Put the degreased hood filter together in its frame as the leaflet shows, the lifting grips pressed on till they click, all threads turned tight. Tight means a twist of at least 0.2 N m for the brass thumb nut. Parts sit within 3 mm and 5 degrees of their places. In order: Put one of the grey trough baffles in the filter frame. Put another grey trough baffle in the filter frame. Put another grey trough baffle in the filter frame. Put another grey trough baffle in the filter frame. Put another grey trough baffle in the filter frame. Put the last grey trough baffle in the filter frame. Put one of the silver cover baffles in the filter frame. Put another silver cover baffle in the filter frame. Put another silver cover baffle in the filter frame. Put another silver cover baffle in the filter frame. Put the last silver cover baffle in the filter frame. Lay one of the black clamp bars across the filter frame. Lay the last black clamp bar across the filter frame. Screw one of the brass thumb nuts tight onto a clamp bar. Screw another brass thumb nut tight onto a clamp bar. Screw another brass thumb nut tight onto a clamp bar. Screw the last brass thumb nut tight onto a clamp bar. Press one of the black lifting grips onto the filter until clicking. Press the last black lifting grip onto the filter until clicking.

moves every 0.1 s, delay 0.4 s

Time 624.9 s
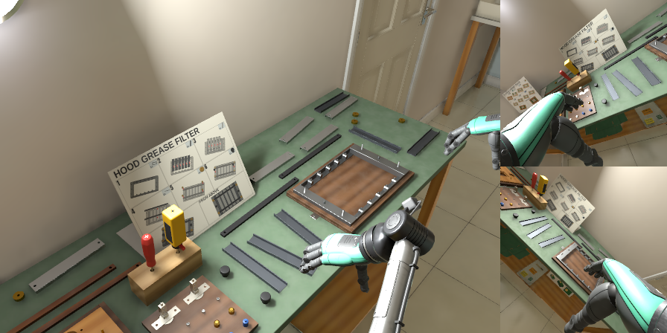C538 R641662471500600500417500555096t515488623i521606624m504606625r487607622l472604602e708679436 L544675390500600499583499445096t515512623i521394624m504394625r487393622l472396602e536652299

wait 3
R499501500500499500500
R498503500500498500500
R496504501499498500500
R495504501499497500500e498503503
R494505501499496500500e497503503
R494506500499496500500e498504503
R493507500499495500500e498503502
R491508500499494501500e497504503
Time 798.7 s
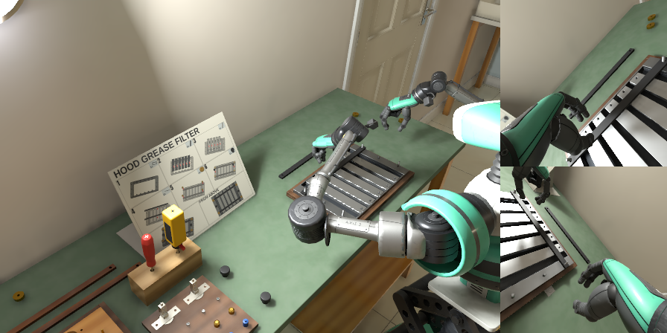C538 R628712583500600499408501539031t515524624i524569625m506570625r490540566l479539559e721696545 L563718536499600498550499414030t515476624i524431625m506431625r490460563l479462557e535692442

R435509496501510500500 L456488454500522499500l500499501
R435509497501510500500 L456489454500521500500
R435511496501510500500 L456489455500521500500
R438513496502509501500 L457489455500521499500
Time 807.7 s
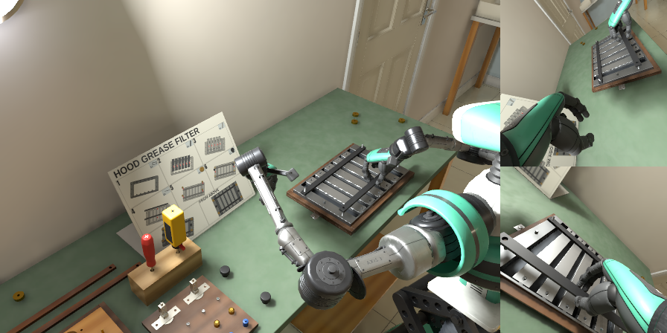C538 R602724525507600500428505569014t514532625i523561626m506560626r490543557l479541551e688708544 L512705482500600500466500406030t515476624i524431625m506431625r490460566l479461560e537678388

R501501500
R501504500
R500505500
R500505500
R500505500
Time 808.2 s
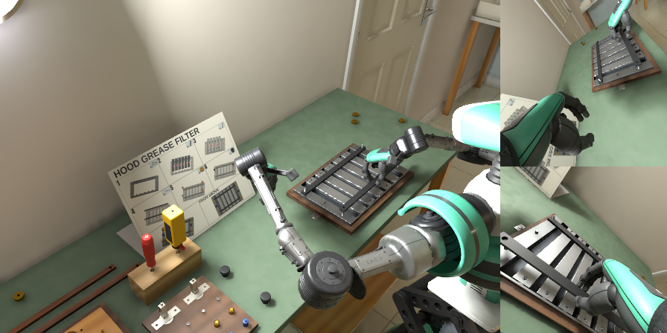C538 R602724525507600499428506569014t514532625i523561626m506560626r490543557l479541551e688708544 L512705482500600500466500406030t515476624i524431625m506431625r490460566l479461560e537678388

R501506500
R501506500
R500505499
R500505499
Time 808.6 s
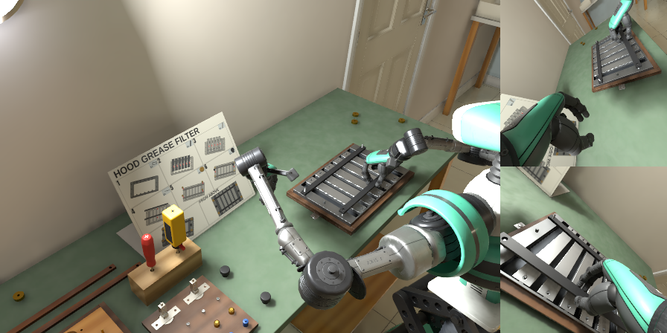C538 R602726525507600499428506569014t514532625i523561626m506560626r490543557l479541551e688708544 L512705482500600500466500406030t515476624i524431625m506431625r490460566l479461560e537678388

R500505500
R501504500
R500503500
R500503500
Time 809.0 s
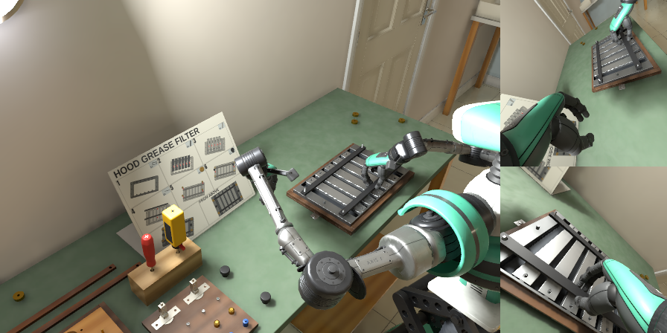C538 R602729525507600499428506569014t514532625i523561626m506560626r490543557l479541551e689710543 L512705482500600500466500406030t515476624i524431625m506431625r490460566l479461560e537678388

R500502500
hold
hold
R501502500t500505499i500499500m500497499
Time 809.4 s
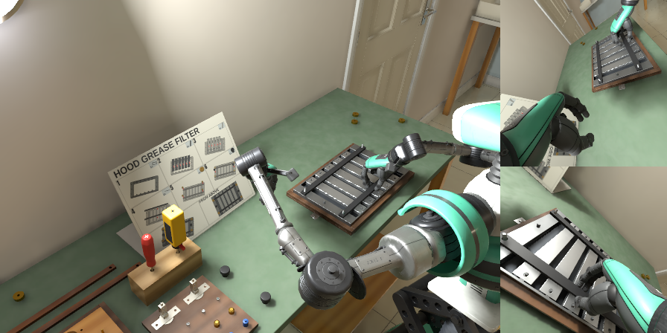C538 R602731525507600499428506569014t514532625i523561626m506560626r490543557l479541551e690710543 L512705482500600500466500406030t515476624i524431625m506431625r490460566l479461560e537678388

Rt500501500i500501500m500499500
Rt500499500m500501500
Rt500499500i500502500m500502500
Rt500498500i500503500m500503500
Rt500498500i500504501m500503500
R500501500t500492499i500511501m500508500r500499502l500499502
Ri500512501r500497504l500498505
Rt501492498i500513500r500498506
Ri501509500m500501500r500499504
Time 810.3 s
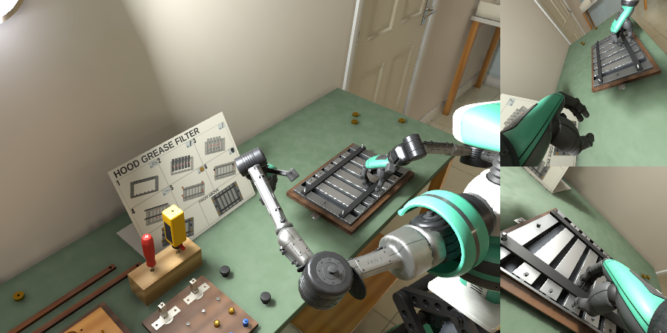C538 R602731525506600499428505569018t514529626i523561625m506562626r490543557l479541551e690711543 L512705482500600500466500406030t515476624i524431625m506431625r490460566l479461560e537678388

Ri501507500m500499500l501500502
Rt500495501r500500502
R501498499r500500502l500500502
R501492500i500502501r500500502l500500502
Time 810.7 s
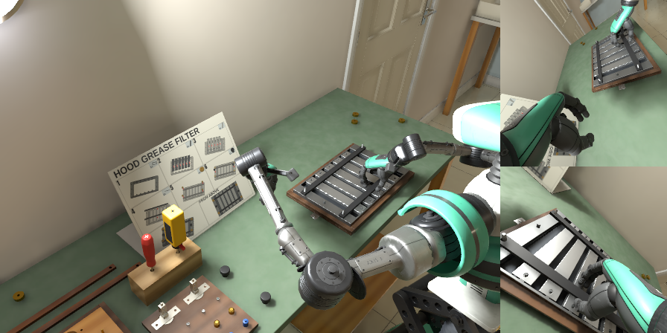C538 R602731525506600499428505569029t515526624i523570625m506570626r490540561l478539556e690711543 L512705482500600500466500406030t515476624i524431625m506431625r490460566l479461560e537678388

R504484506t499495502i500497501r500500502
R510477518t500500501i500493500
R517477533t500503501
R524484547500500501500t500504500
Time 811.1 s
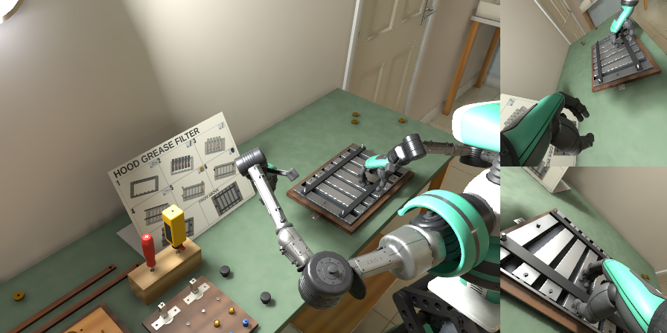C538 R602731525507600499428505569033t516525623i524575625m506569626r490540564l479539558e690710543 L512705482500600500466500406030t515476624i524431625m506431625r490460566l479461560e537678388

R529492555e546489503
R531497557500501501500i500499500e547489499
R530498557
R530499556500500501500
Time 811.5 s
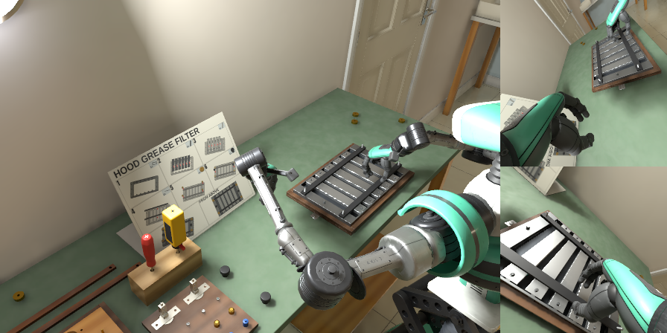C538 R606723531507600499428506569033t515522625i524570625m506569626r490540566l479539559e694707545 L512705482500600500466500406030t515476624i524431625m506431625r490460566l479461560e537678388

R530500557500500501500
R530500557501501501500
R530500557501501501500
R530500557
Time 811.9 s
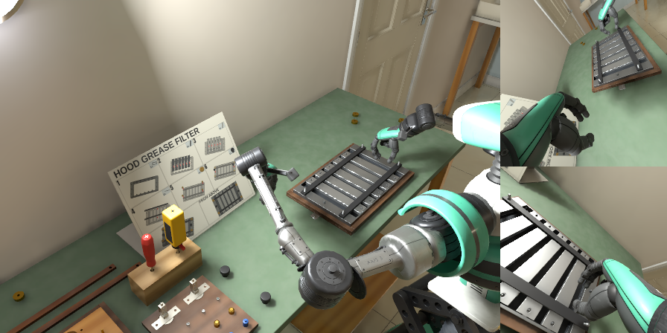C538 R617721554506600499428505569030t515524625i524569625m506569626r490540566l479539559e712703545 L512705482500600500466500406030t515476624i524431625m506431625r490460566l479461560e537678388

R530500556501500501500
R530500556501501501500
R530500556
R530499557501501501500
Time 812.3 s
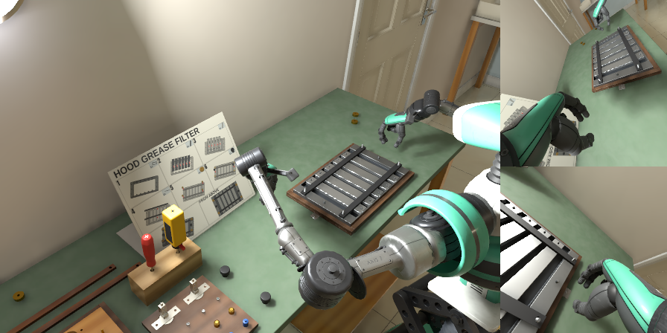C538 R629721577505600499428504569030t515524625i524569625m506569626r490540566l479539559e723700543 L512705482500600500466500406030t515476624i524431625m506431625r490460566l479461560e537678388

R530500557e494493505
R530500556501500501500
R530502556501501501500
R530505556
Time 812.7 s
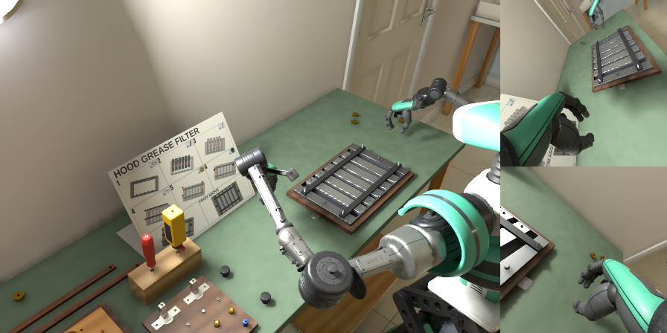C538 R641721600503600498428503570030t515524625i524569625m506569626r490540566l479539559e726698542 L512705482500600500466500406030t515476624i524431625m506431625r490460566l479461560e537678388

R526512550
R521521539502500500500
R513525525
R506521511
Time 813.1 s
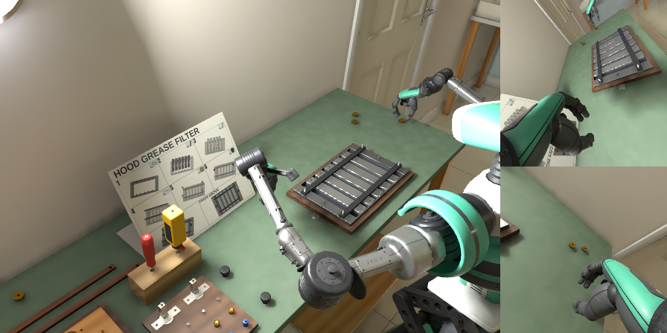C538 R653721623502600498428502570030t515524625i524569625m506569626r490540566l479539559e721696545 L512705482500600500466500406030t515476624i524431625m506431625r490460566l479461560e537678388

R501513503
R499506499
R499501500
hold
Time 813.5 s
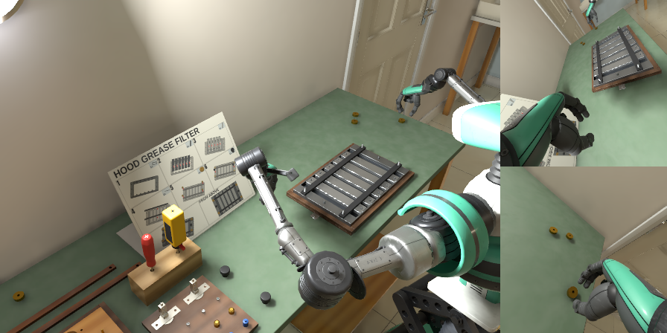C538 R662729639501600499428501570030t515524625i524569625m506569626r490540566l479539559e711694548 L512705482500600500466500406030t515476624i524431625m506431625r490460566l479461560e537678388

hold
Rt500498500i500503500m500503500
R499501499t500496500i500505500m500505500
R497502499500500501500
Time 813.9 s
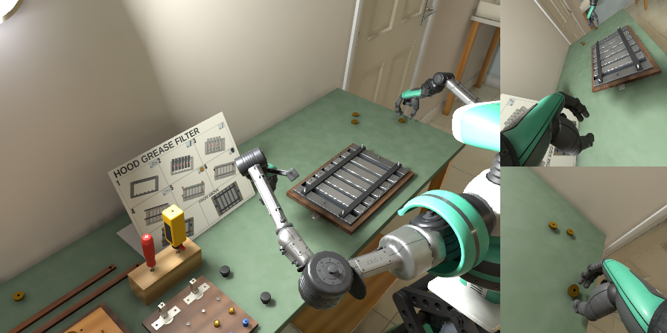C538 R662732640501600500428501570030t515524625i524569625m506569626r490540566l479539559e710695548 L512705482500600500466500406030t515476624i524431625m506431625r490460566l479461560e537678388

R497502499
R496502499
R497502499
R497503499
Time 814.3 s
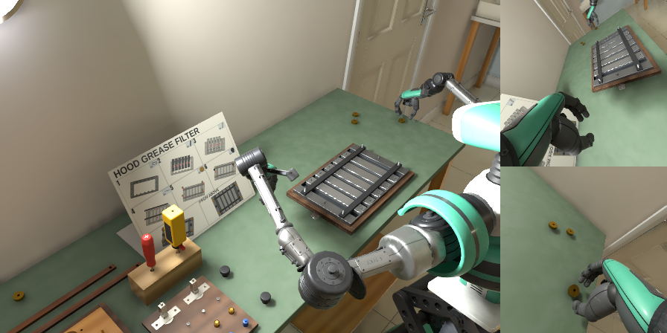C538 R662733640501600500429501570036t515522625i524572625m506572626r490540566l479539559e710695548 L512705482500600500466500406030t515476624i524431625m506431625r490460566l479461560e537678388

R498504500
R499505500
R500506500
R501506500
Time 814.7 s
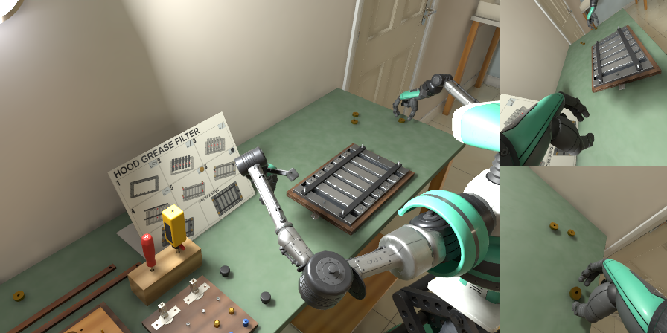C538 R660733640500600500428500570039t515520625i524574625m506574626r490540566l479539559e710696548 L512705482500600500466500406030t515476624i524431625m506431625r490460566l479461560e537678388

R500505500
R500505500
R500506499
R501506499
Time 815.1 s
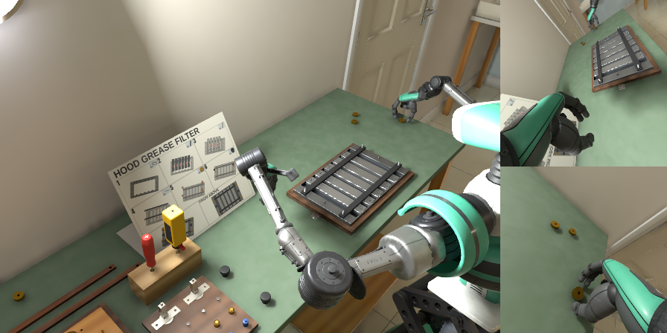C538 R660736640500600500428500570039t515520625i524574625m506574626r490540566l479539559e710697548 L512705482500600500466500406030t515476624i524431625m506431625r490460566l479461560e537678388

R500506500
R500500500
hold
hold
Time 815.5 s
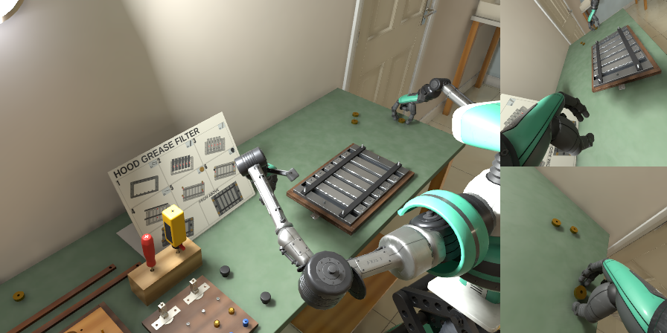C538 R660738640500600500428500570039t515520625i524574625m506574626r490540566l479539559e710698547 L512705482500600500466500406030t515476624i524431625m506431625r490460566l479461560e537678388

hold
hold
hold
Rt500505500i500498500m500497500
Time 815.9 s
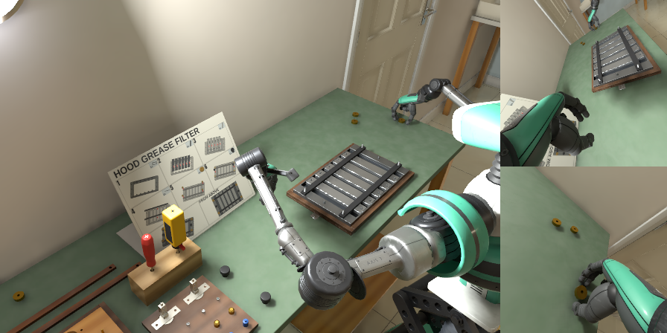C538 R659738640500600500428500570039t515520625i524574625m506573625r490540566l479539559e710698547 L512705482500600500466500406030t515476624i524431625m506431625r490460566l479461560e537678388

Rt500507500i500495500m500495500
Rm500494500
Rt500506500i500495500m500494500
Rt500505500i500495500m500494500
R500500500t500505500i500495500m500494500
Rt500503499i500495500m500494499
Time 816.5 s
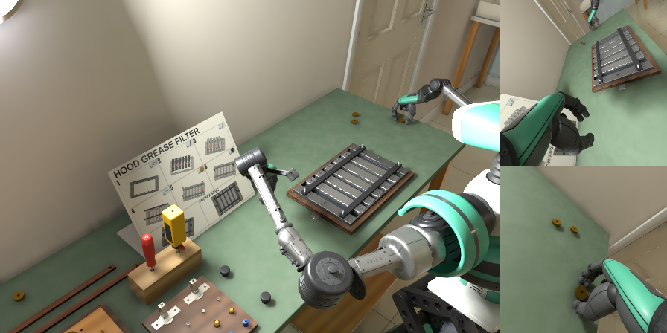C538 R660738640500600500428500570031t515525625i524570625m506570626r490540566l479539559e710698547 L512705482500600500466500406030t515476624i524431625m506431625r490460566l479461560e537678388

Rt500501499i500495500m500500499
Rt500507498i499499499m500497498
Rt501512497i499498499m500496498r500500498l500500498
Rt501514497i499497499m500495499r500500497l501500497
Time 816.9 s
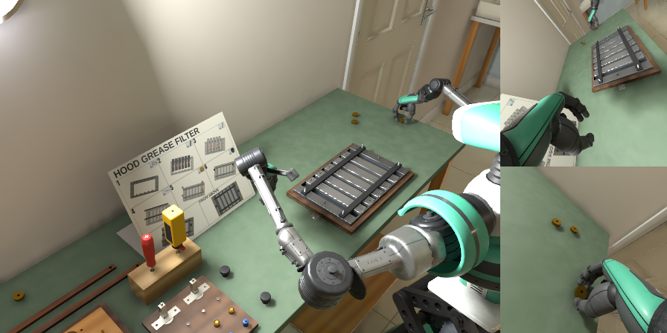C538 R660738640500600500428500570022t515528625i524565625m506564626r490540566l479539559e710698547 L512705482500600500466500406030t515476624i524431625m506431625r490460566l479461560e537678388

Rr500500497
R500498500t501511497i499495498m499494498r500500497l501501497
R500493500i499494498m499493497r500500497
R500484500
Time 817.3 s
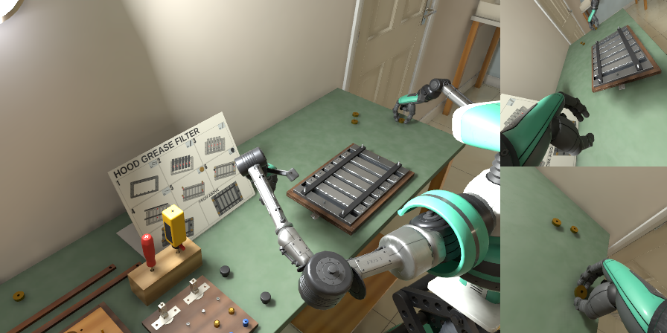C538 R660738640500600500428500570020t515529624i524564625m507563625r490540565l478539558e710698547 L512705482500600500466500406030t515476624i524431625m506431625r490460566l479461560e537678388

R498470495500497500500t501511497r500500497l500500498
R495459487500492501500m500494498l500500498
R490461469500481501500t501512497r500501497l500500498
R485471453500471500500l500501498
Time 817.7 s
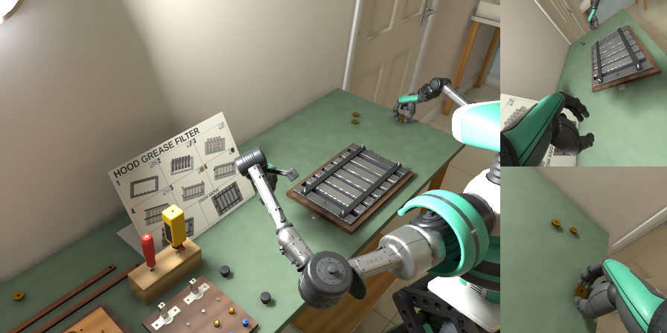C538 R660737640500600500429500570019t515530624i524564625m506563625r490540561l479540555e710698547 L512705482500600500466500406030t515476624i524431625m506431625r490460566l479461560e537678388

R482485443499465500500
R481493442499464500500r499501499l500501499
R480499441498463500500
R480499441498463500500e506506496
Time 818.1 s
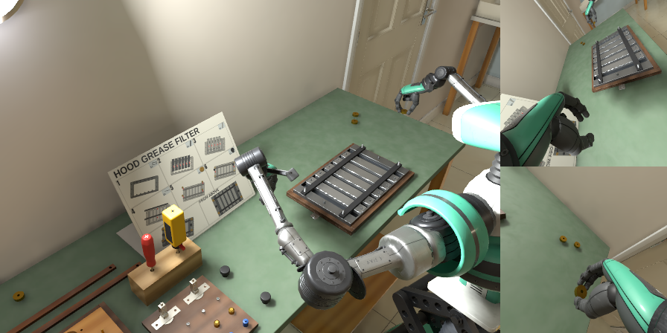C538 R657723631500600500417499556019t515530624i524564625m506563625r490541558l479540552e713695547 L512705482500600500466500406030t515476624i524431625m506431625r490460566l479461560e537678388

R480499440498463501500t500512497r500502499e503505497
R481500440498463501500e499506498
R480500440498463500500e494507500
R480501440499463500500
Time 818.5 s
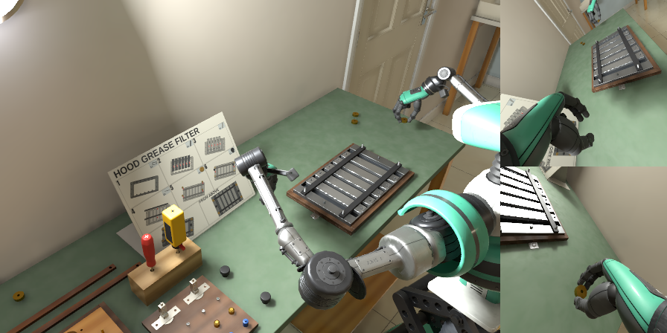C538 R650720608500600501400500509019t515530624i524564625m506563625r490542557l478541551e720698545 L512705482500600500466500406030t515476624i524431625m506431625r490460566l479461560e537678388

R480501441499463500500
R480500441498464500500
R482501446498467500500
R485503453499472500500
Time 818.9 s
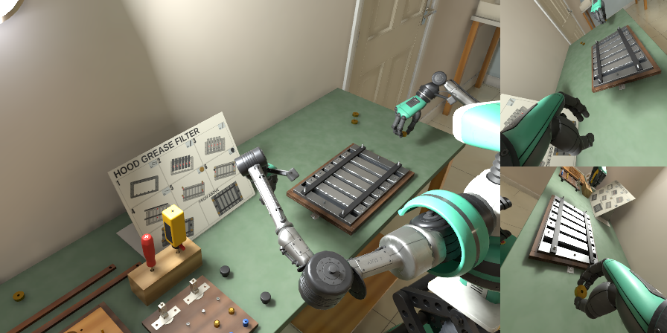C538 R642720584500600501409500460019t515530624i524564625m506563625r490543556l478541551e720700544 L513705482500600500466500406030t515476624i524431625m506431625r490460566l479461560e537678388

R489506468499480500500
R494508481499489500500
R498506492499495500500
hold
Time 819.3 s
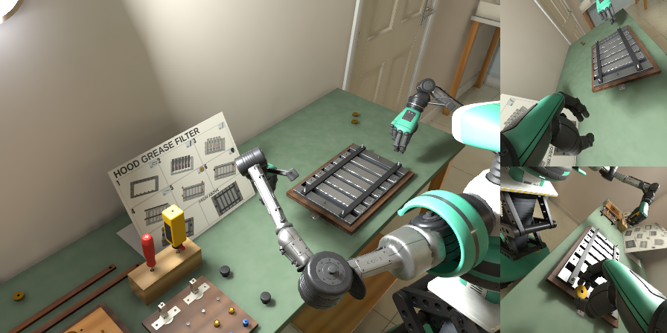C538 R635720562500600501437501422019t515530624i524564625m506563625r490543556l478541551e714704545 L512705482500600500466500406030t515476624i524431625m506431625r490460566l479461560e537678388

hold
hold
R499501500
R499502500
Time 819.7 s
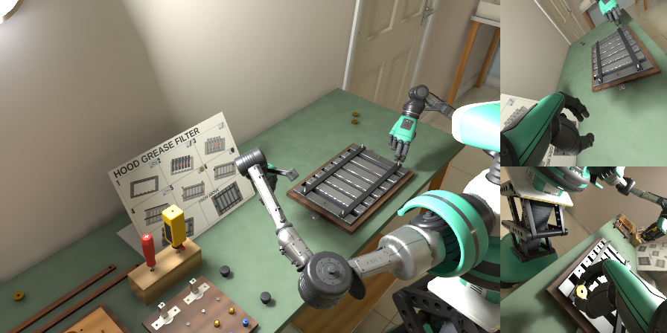C538 R633723555500600500450500413019t515530624i524564625m506563625r490543556l478541551e711706544 L512705482500600500466500406030t515476624i524431625m506431625r490460566l479461560e537678388

R499503500
R499503500
R499504500
R500504500
R500505500
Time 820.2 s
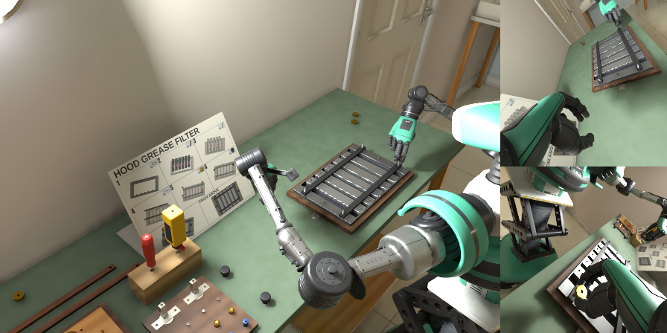C538 R633723555500600500450500414019t515530624i524564625m506563625r490543556l478541551e710706544 L512705482500600500466500406030t515476624i524431625m506431625r490460566l479461560e537678388

R501505500
R501505500
R500504500
R500504500
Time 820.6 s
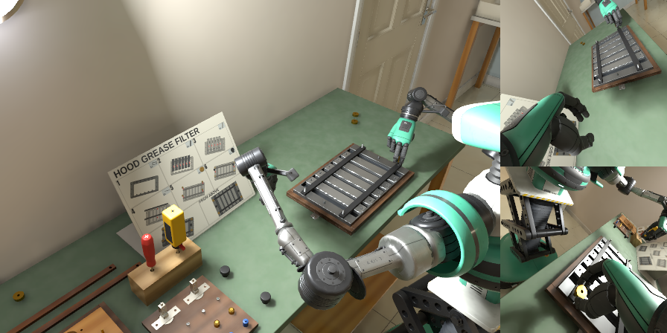C538 R633725555500600500450500414019t515530624i524564625m506563625r490543556l478541551e710707544 L512705482500600500466500406030t515476624i524431625m506431625r490460566l479461560e537678388

R500504499
R500504499
R500503500
R500504500
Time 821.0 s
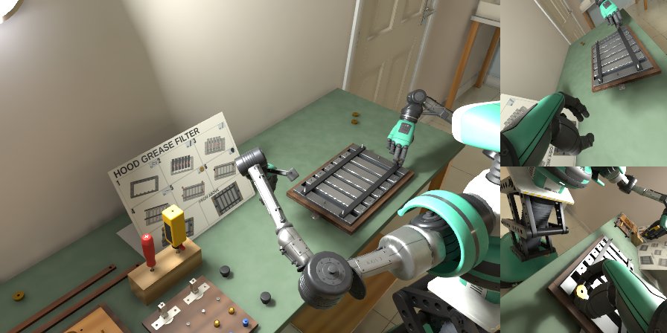C538 R633727555500600500450500414019t515530624i524564625m506563625r490543556l478541551e711708544 L512705482500600500466500406030t515476624i524431625m506431625r490460566l479461560e537678388

hold
R500500500
hold
hold
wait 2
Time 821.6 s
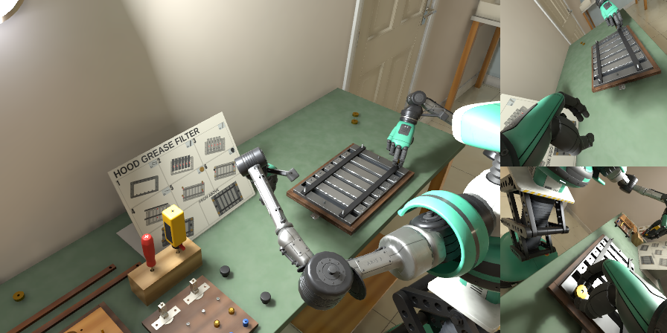C538 R633728555500600500450500414019t515530624i524564625m506563625r490543556l478541551e711708543 L512705482500600500466500406030t515476624i524431625m506431625r490460566l479461560e537678388

hold
R498499497t501510498m500496499
R496499493t500504499i500498499m500498499
R499499487t500501500i500501500m500501500
R502499482t500501499i500503500m500503500
R501499479t501503499i500504501m500504501
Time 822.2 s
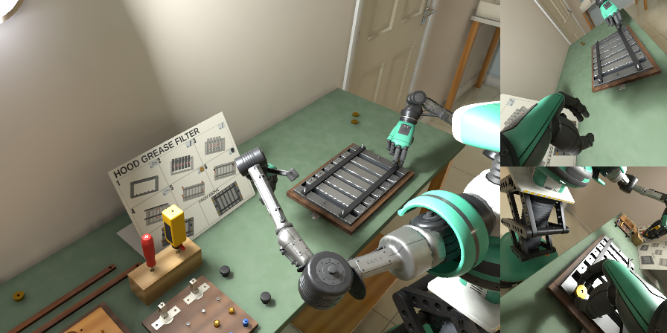C538 R633728555500600500450500414019t515530624i524564625m506563625r490543556l478541551e711708544 L512705482500600500466500406030t515476624i524431625m506431625r490460566l479461560e537678388

R496500479t502506499i500504500m500504500
R489500484499500501500t500506498i500506500m500506500r500499501l500500501
R483499490t498506498i500504500m500505500r500498504l500499503
R481499499t496504498r500499503
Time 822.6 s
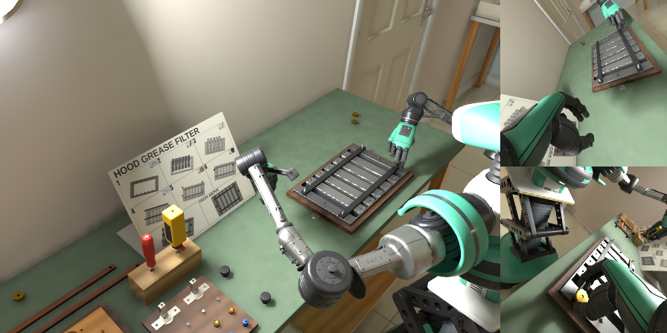C538 R633728552500600500449501414029t513520626i524564625m506563625r490543556l478541551e712709543 L513705483500600500466500406030t515476624i524431625m506431625r490460566l479461560e537678388

R483500507t494502499r500499506l501498505
R489500513t493500500m500501500l500500503
R496500517t494497501r500500504l500500503
R503500516t497497501r500500502
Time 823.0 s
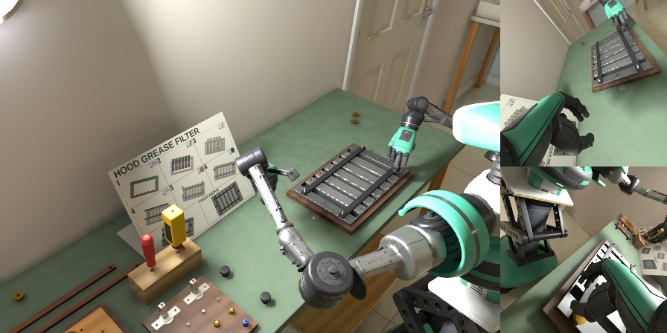C538 R631728546500600500449500414033t519522625i524570625m506569625r490542557l478541551e711710542 L513705482500600500466500406030t515476624i524431625m506431625r490460566l479461560e537678388

R510500514t500496501r500500502l500500502
R515499508t502497501
R517500501t504497501r500499501l501500501
R515500492t505499500r500499501
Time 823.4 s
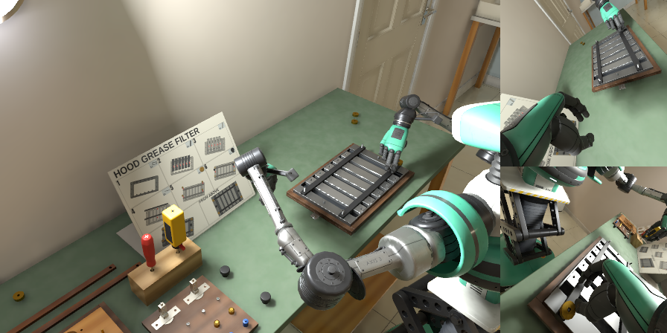C538 R625728549500600499449499414029t512527623i524571625m506571625r490541563l478540557e706710544 L512705482500600500466500406030t515476624i524431625m506431625r490460566l479461560e537678388

R512500486t507501500l501499501
R505499482t508504500
R498499481t506507500
R490499485t503509499
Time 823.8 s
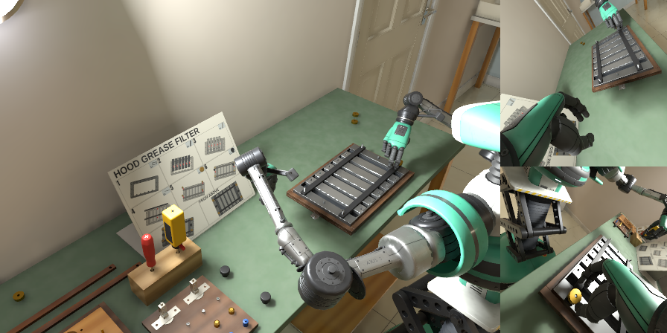C538 R629728553499600500449499414034t510522624i524571625m506571625r490541565l478540559e709709544 L512705482500600500466500406030t515476624i524431625m506431625r490460566l479461560e537678388

R484500490t500509499
R482500499t498505499
R484500506t496502500
R489500513t495499500
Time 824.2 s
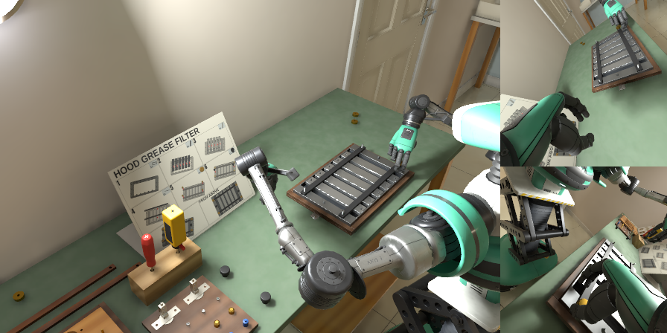C538 R633728548500600500449500414039t518517625i524571625m506571625r490540566l479539560e713710542 L513705482500600500466500406030t515476624i524431625m506431625r490460566l479461560e537678388

R496501516t496497500
R504500517t496495501
R510501514t498492501
R515500508t500493501
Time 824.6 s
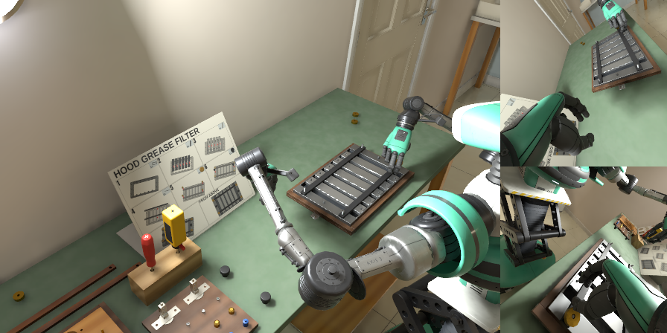C538 R626728546500600500449500414029t518527624i524571625m506571625r490540566l479539560e708711543 L512705482500600500466500406030t515476624i524431625m506431625r490460566l479461560e537678388

R518500501t502493501
R517500493t504495501e519498498
R513500487t506498501
R506500482t507502500
